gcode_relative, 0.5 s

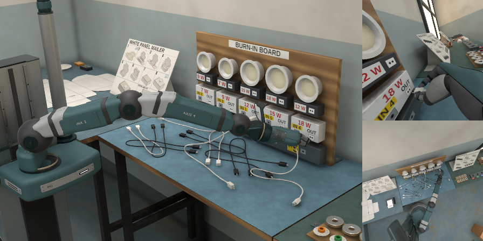R 687 639 110, 11 88 -47, 99 -10 4, 3, tips 16 34 124, 16 59 125, 7 46 62. Base. Camera 1457 -675 802, -67 64 -38, 71 70 -5

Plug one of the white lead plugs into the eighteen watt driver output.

G91 G1 X0.1 Y1.6 Z-0.3 A0.0 B0.0 C0.0 S0.0
M100 (thumb) -1.9 -10.9 4.0
M100 (index) -1.9 10.6 5.1
